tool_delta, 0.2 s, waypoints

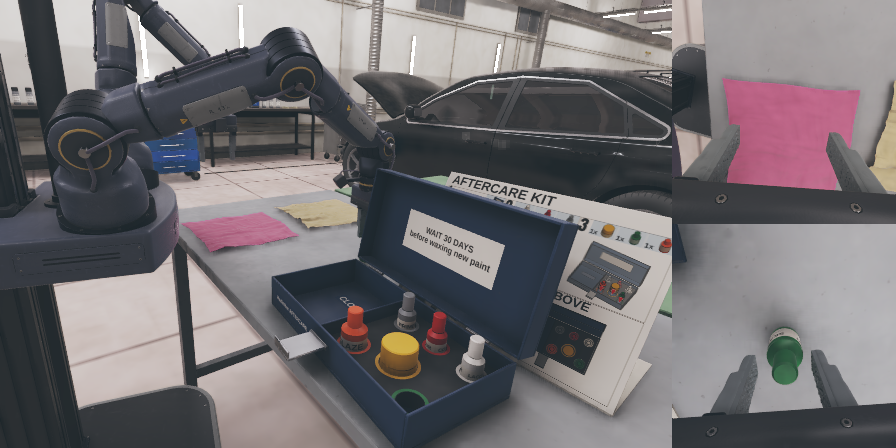R 95 337 921, 0 100 0, -51 0 86, 49. L -344 201 1185, 0 100 0, 82 0 58, 80. Base. Camera 403, 1 32 95, 100 -4 0

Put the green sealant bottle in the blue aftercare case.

R500500501500500500460 L500500500 B500500500
